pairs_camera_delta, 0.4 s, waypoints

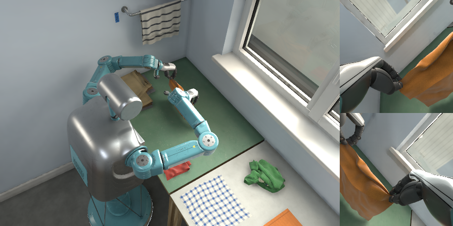R 125 -62 1554, 14 49 86, 72 -64 25, 0, tips 16 37 126, 23 50 126, 4 51 126. L 13 -221 1701, 17 53 83, -87 48 -12, 0, tips 15 -40 123, 21 -54 125, 4 -53 124. Base. Camera 2218, 3 -62 -78

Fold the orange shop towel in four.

R: position x=+17 y=-17 z=-42 rotation rx=+2.3 ry=+0.1 rz=-3.3 thumb thumb_x=+1 thumb_y=+18 thumb_z=-6 index index_x=-3 index_y=-11 index_z=-5 middle middle_x=+0 middle_y=-6 middle_z=-3 | L: position x=-3 y=-7 z=-46 rotation rx=+1.7 ry=+0.2 rz=-3.9 thumb thumb_x=+1 thumb_y=-5 thumb_z=-2 index index_x=+0 index_y=+4 index_z=-1 middle middle_x=+0 middle_y=+0 middle_z=+0 | base forward=+0 left=+0 turn_left=+0.0
